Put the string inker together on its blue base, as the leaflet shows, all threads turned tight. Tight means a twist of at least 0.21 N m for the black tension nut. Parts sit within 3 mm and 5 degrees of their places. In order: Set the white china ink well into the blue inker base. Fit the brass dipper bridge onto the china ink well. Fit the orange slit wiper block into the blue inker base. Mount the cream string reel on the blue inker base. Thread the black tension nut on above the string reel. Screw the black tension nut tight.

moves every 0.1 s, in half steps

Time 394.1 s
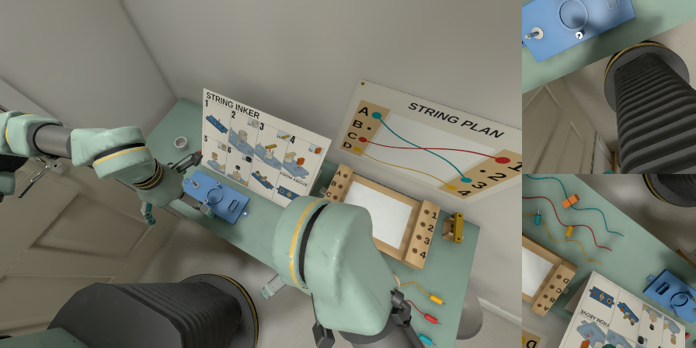C564 R508611261500600500409500542142t500418647i571541647m429541647e534579202 L439630300500600500591500458142t500582647i571459647m429459647e370576311

R496498498 L496498498
B503497503
B509488511
R500498500 L500498500 B518476523
B527465534
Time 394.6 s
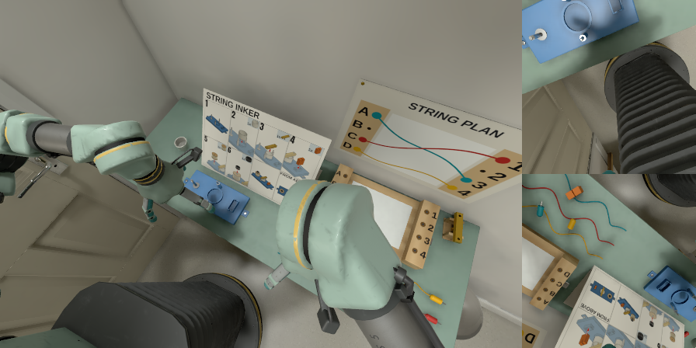C564 R511610267500600500408500538142t500418647i571541647m429541647e539579207 L441630303501600500593500462142t500582647i571459647m429459647e372576311

B535457542
B539452547
B541450549
B539452547
R490492494 B535457542
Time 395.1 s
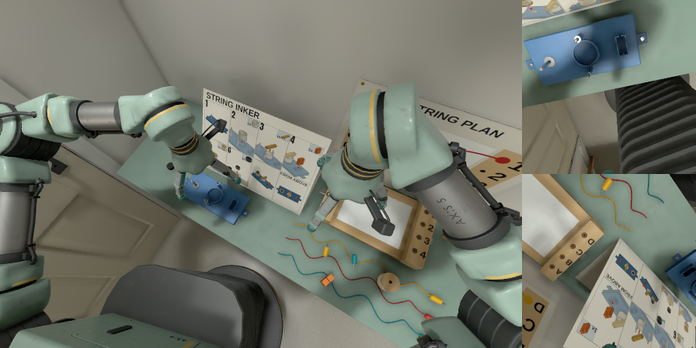C564 R530612295499600499403500523142t500418647i571541647m429541647e564579238 L455631319499600500597501477142t500582647i571459647m429459647e383576315

B527465534
B519476524
B509488512
hold
hold
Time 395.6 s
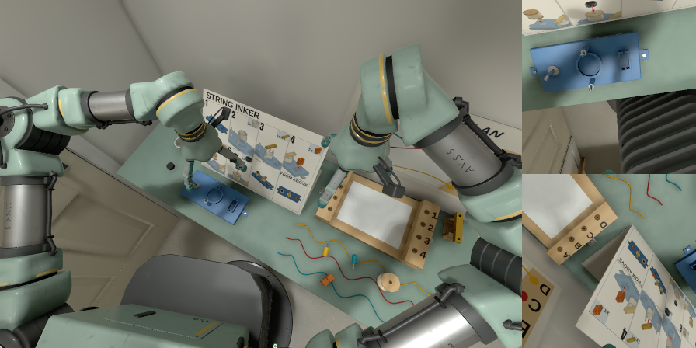C564 R534611304500600500401500517142t500418647i571541647m429541647e574579254 L457630324500600500599500483142t500582647i571459647m429459647e386576316

hold
hold
hold
hold
hold
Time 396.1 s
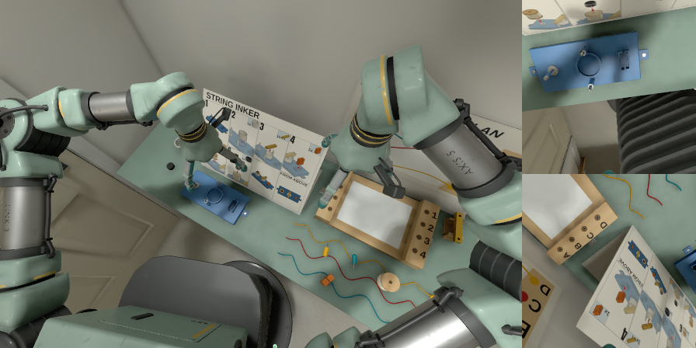C564 R534611305500600500401500517142t500418647i571541647m429541647e574579253 L458630324499600500599500483142t500582647i571459647m429459647e388576316

hold
R494496496 L485502507t500497500i498501500m502501500
L476512520t500489500i490506500m510506500
L455526547t500488500i490506500m510506500
L438536566t500490500i490506500m510506500
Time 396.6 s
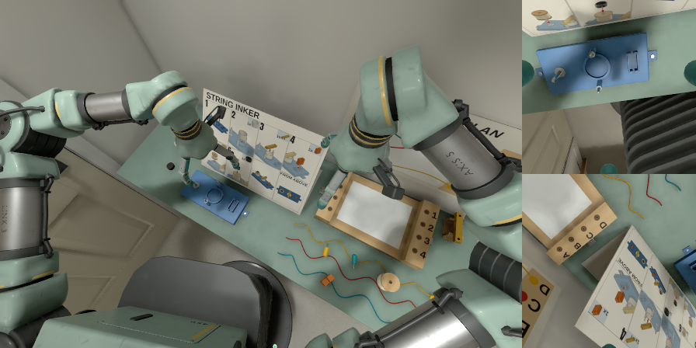C564 R534611304500600500401500517142t500418647i571541647m429541647e574579253 L453633329500600500599500483126t500571647i562464647m438464647e385577317

L417546584t500493500i491505500m509505500
L406552593t500494500i490506500m510506500
L401556600t500495500i490505500m510506500
R498496496 L399558601t500494500i491505500m510505500
L400558603t500493500i490506500m510506500
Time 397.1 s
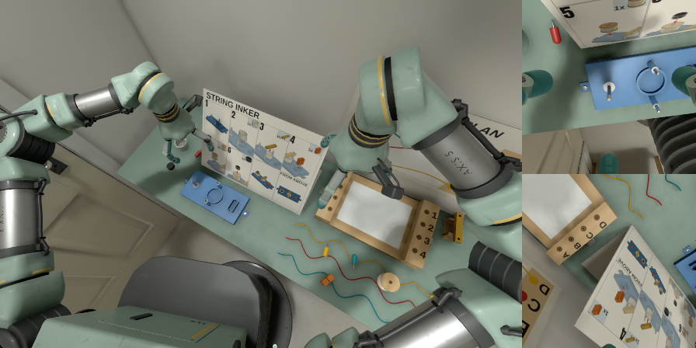C564 R534611305500600500401500517142t500418647i571541647m429541647e574579253 L433645350500600500599500483100t500562647i548472647m452472647e371585317

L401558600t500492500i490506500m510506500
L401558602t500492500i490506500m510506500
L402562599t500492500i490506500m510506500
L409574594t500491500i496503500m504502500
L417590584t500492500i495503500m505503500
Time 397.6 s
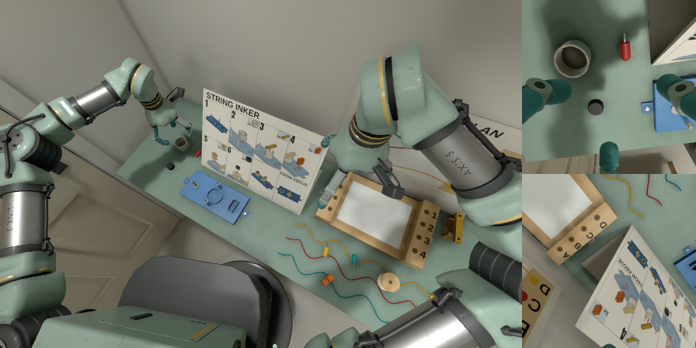C564 R534611304500600500401500517142t500418647i571541647m429541647e574579253 L412660372500600499599500483072t500549647i536479647m464479647e367594318

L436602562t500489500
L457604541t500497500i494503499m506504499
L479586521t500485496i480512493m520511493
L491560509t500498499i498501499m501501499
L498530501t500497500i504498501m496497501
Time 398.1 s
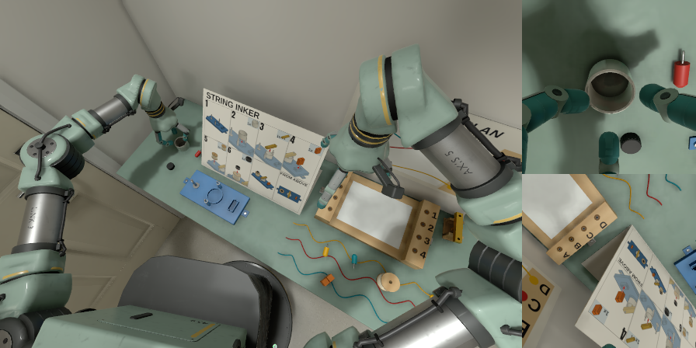C564 R534611305500600500401500517142t500418647i571541647m429541647e574579253 L405679380500600500599500483047t500537645i525486644m475486644e369607320

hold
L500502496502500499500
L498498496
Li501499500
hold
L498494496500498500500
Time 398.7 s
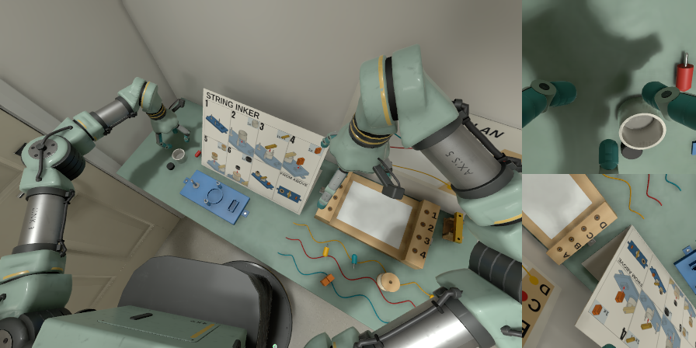C564 R534611304500600500401500517142t500418647i571541647m429541647e574579253 L405680380500600500599500483060t500538646i533481647m467481647e369608320

L499488494500492500500
L499482489500482500500
L500480480500466500500
L499482474500450500500
L499488465500434500500
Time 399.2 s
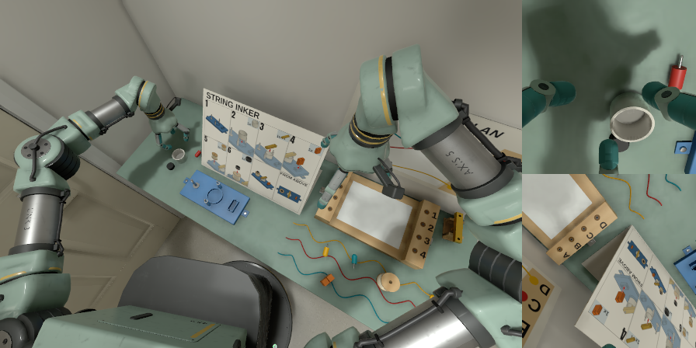C564 R534611305500600500401500517142t500418647i571541647m429541647e574579253 L405678379500600500600500496061t500538646i533481647m467481647e366606319

L500492461500426500500
L500498456500422500500
L500500456499424498500e470516492
L500508461499428498500
L499512470500438500500
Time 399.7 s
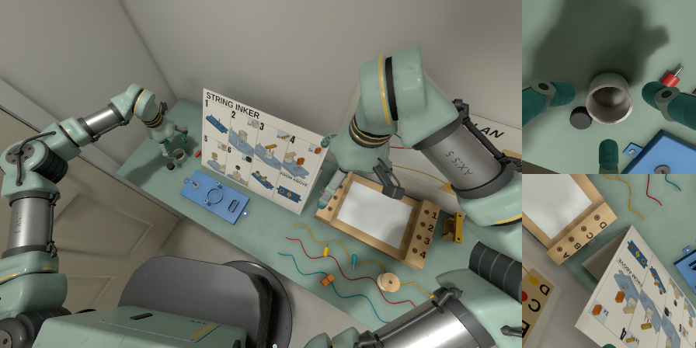C564 R534611304500600500401500517142t500418647i571541647m429541647e574579253 L405677370500600500584500554061t500538646i533481647m467481647e358608316

L499516478500454500500
L498516486500472500500
L499510492500486500500
hold
hold
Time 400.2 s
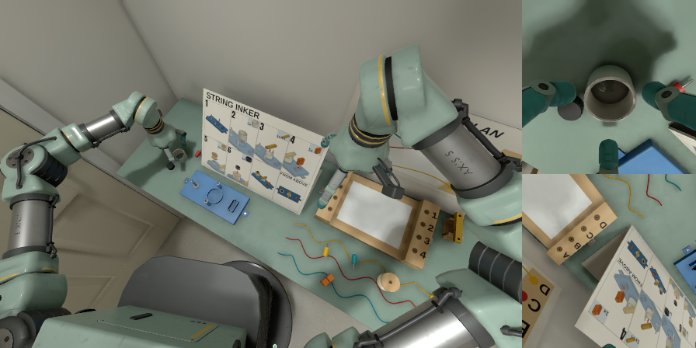C564 R534611305500600500401500517142t500418647i571541647m429541647e574579253 L405681367500600500570500571061t500538646i533481647m467481647e356610316

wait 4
L498496496
hold
hold
hold
L499504498
L500514500
L502532499
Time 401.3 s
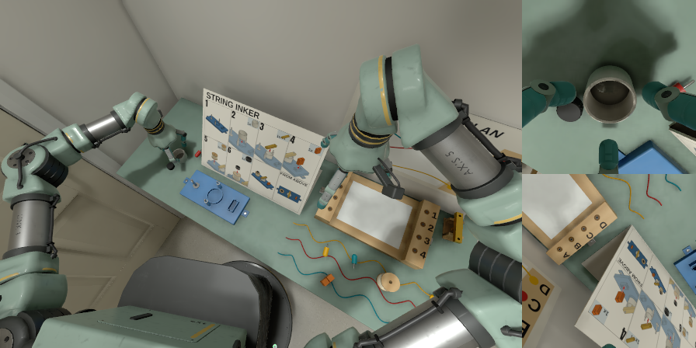C564 R534611304500600500401500517142t500418647i571541647m429541647e574579253 L405682367500600500570500571061t500538646i533481647m467481647e357611316

L502542499
L501542497
L498530496
L497516497
hold
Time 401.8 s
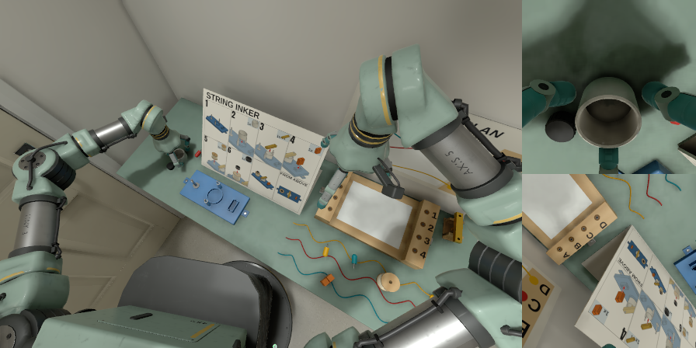C564 R534611305500600500401500517142t500418647i571541647m429541647e574579253 L405689367500600500570500571061t500538646i533481647m467481647e358615316

hold
L499498498t500496500i496502500m504502500
Lt500489500i490506500m509506500
Lt500496499i495503499m505503499
Lt500498500i498501500m502501500
Lt500499499i498501499m502501499
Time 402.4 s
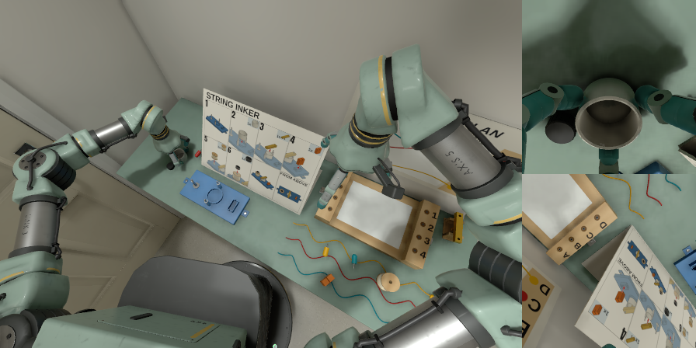C564 R534611305500600500401500517142t500418647i571541647m429541647e574579253 L405689367500600500570500571046t500531646i527484646m473484646e358615316

Lt500492498i491505497m509506497
Lt500486496i484509494m516510494
Lt500485496i481511493m518511493
Li482510493m518510493
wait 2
L499482498
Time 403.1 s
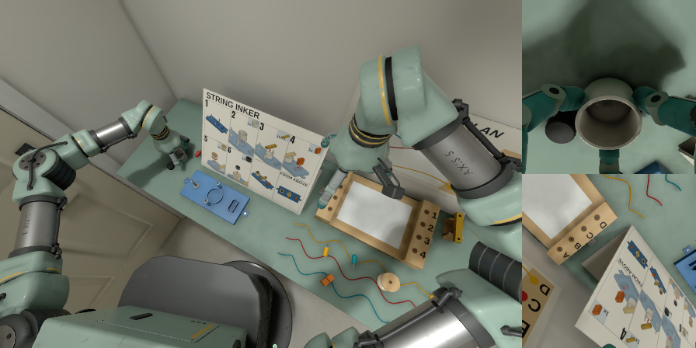C564 R534611305500600500401500517142t500418647i571541647m429541647e574579253 L405689367500600500570500571044t500530646i526485646m474485646e358615316

L498466496
L502434495500502500500
L509412487500506500500
L529394467499510498500
L547396444500514500500
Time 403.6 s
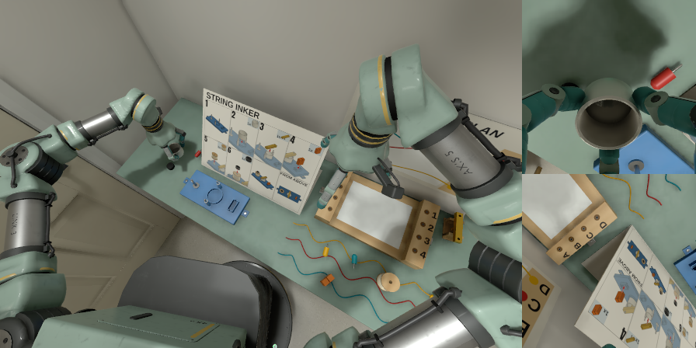C564 R534611305500600500401500517142t500418647i571541647m429541647e574579253 L408674364501600500573499568044t500530646i526485646m474485646e356607316

L568420418500518500500
L585450402498520501500
L593476392498520501500
L597490390498518501500
L596500388500518500500t500486495i483511493m518508493
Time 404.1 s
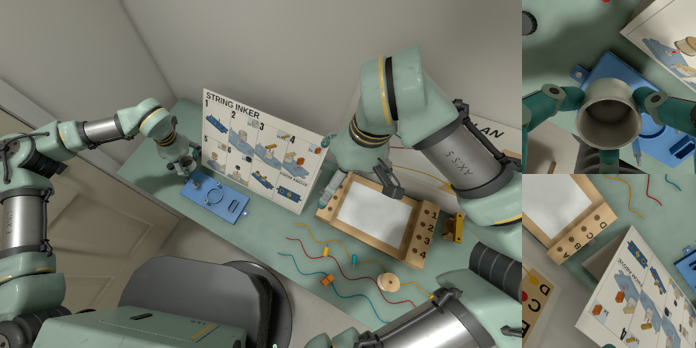C564 R534611305500600500401500517142t500418647i571541647m429541647e574579253 L427665343500600500582500557044t500530646i526485646m474485646e360601317

L595508391499518498500
L584522400499516498500
L568536418499512498500
L542542448
L522538470
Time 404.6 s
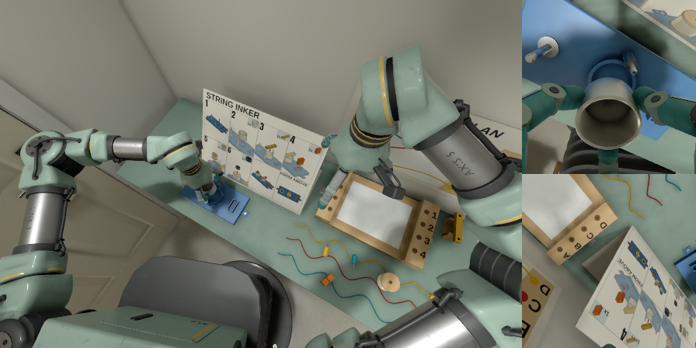C564 R534611304500600500401500517142t500418647i571541647m429541647e574579253 L442672325500600500587500549044t500530646i526485646m475485646e372605320

L505524491
hold
L497500499500502500500
hold
hold
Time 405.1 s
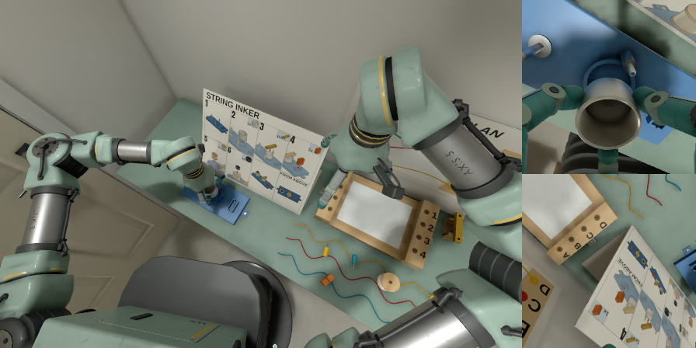C564 R534611304500600500401500517142t500418647i571541647m429541647e574579253 L443674324500600500587500549044t500530646i526485646m475485646e373607321

L499498498
L499502498
L498504496501500497500i482510492m517510493
L498508496503500497500
L498508496
L498510496504500498500
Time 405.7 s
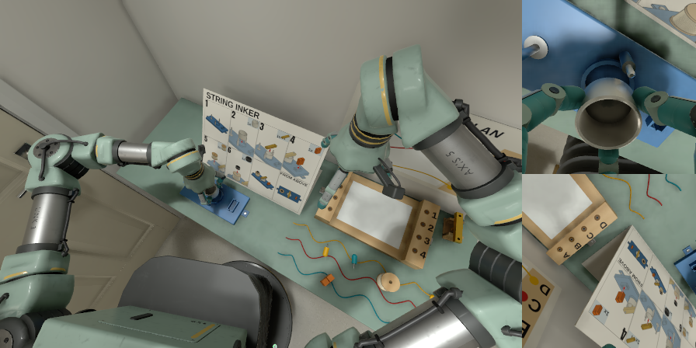C564 R534611304500600500401500517142t500418647i571541647m429541647e574579253 L443676324501600501587498549043t500530646i526485646m475485646e372609320

L498510496
L497510499
L497510499
L497510499
L497510499
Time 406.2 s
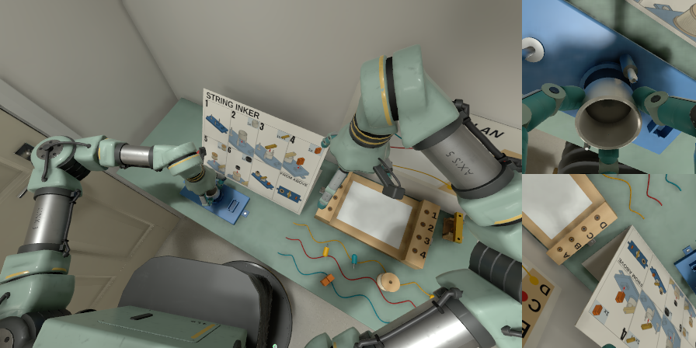C564 R534611304500600500401500517142t500418647i571541647m429541647e574579253 L443678324502600502587498549043t500530646i526485646m475485646e372610320

L497510499
L499510498
L498510496
L499510498
L497510499
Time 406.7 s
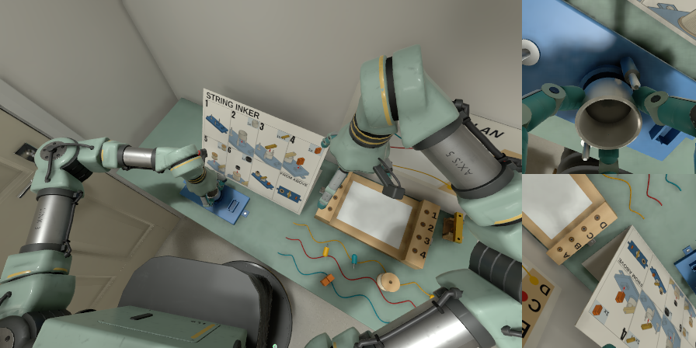C564 R534611304500600500401500517142t500418647i571541647m429541647e574579253 L443681324501600502587498549043t500530646i526485646m475485646e373612320

L497510499
L497510499
L497510499
L499510498
L498510496i482509493m517509494
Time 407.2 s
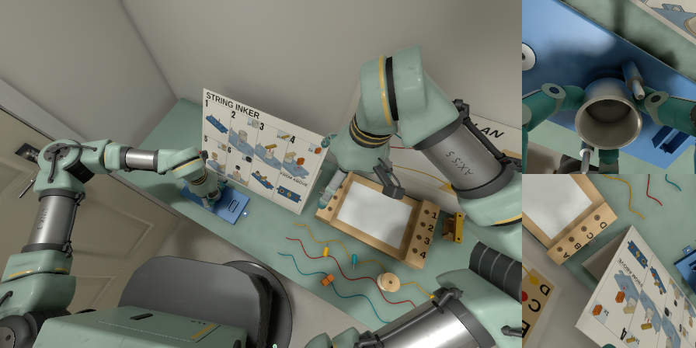C564 R534611304500600500401500517142t500418647i571541647m429541647e574579253 L443684324502600502587498549043t500530646i526485646m475485646e373614320

L498510496
L497510497
L497506499
hold
hold
L497498499
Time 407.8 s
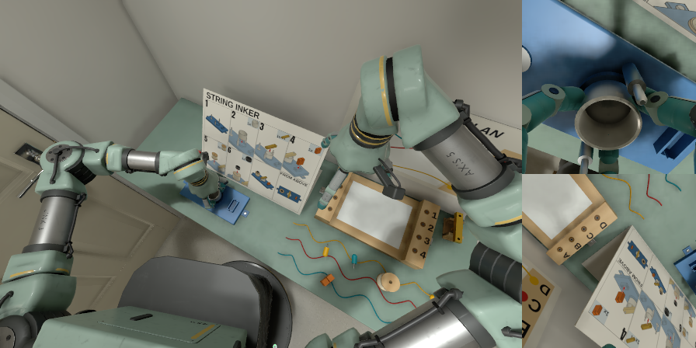C564 R534611304500600500401500517142t500418647i571541647m429541647e574579253 L443686324502600502587498549044t500529646i526485646m474485646e373615320

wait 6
Li483510493m518508493
Lt500490496i488507495m513506495
Lt500497499i496502499m504502499
Lt500501500i501500500m499500500
Lt500502500i502499500m498499500
Lt500503500i503498500m497498500
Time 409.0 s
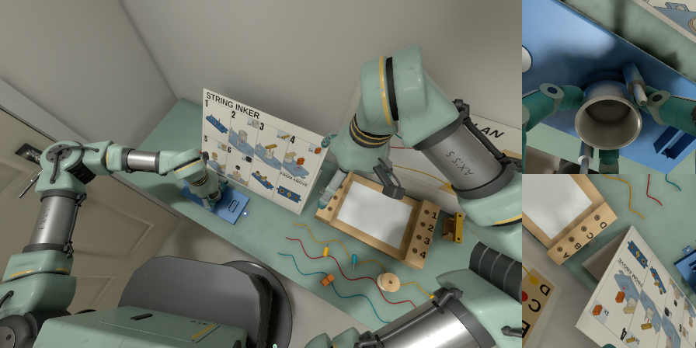C564 R534611304500600500401500517142t500418647i571541647m429541647e574579253 L443686324501600502587498549047t500531646i527484646m473484647e373615320

Lt500504500i503498500m496498500
Lt500506500i505497500m495497500
Li504498500
hold
Li501500500
